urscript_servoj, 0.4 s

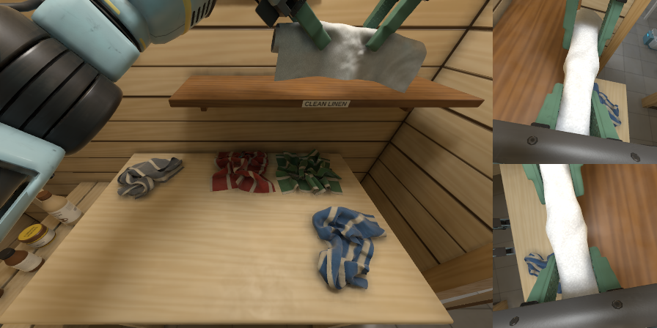R joints 147 26 -71 45 -68 115 -54, 585 -220 1232, 0 43 -90, 100 0 0, 39. L joints 140 -6 -60 37 -67 83 -38, 587 -129 1233, 0 -77 -64, -100 1 -1, 31. Torso joints 355. Base. Head 0 42. Camera 215 1 1263, 74 0 -67, 0 -100 0
servoj([2.5588, 0.4569, -1.2316, 0.7924, -1.1862, 2.0142, -0.9461]) # right
rq_move(165) # right
servoj([2.4422, -0.0962, -1.0512, 0.6435, -1.1658, 1.4512, -0.6680]) # left
rq_move(182) # left
set_torso([0.355])
set_base([0.000, 0.000, 0.0000])
set_head([-0.0015, 0.7322])

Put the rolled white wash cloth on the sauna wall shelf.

servoj([2.5589, 0.4572, -1.2318, 0.7916, -1.1864, 2.0145, -0.9471]) # right
rq_move(174) # right
servoj([2.4425, -0.0973, -1.0510, 0.6416, -1.1656, 1.4507, -0.6689]) # left
rq_move(191) # left
set_base([0.006, -0.005, 0.0000])
set_head([-0.0036, 0.7321])
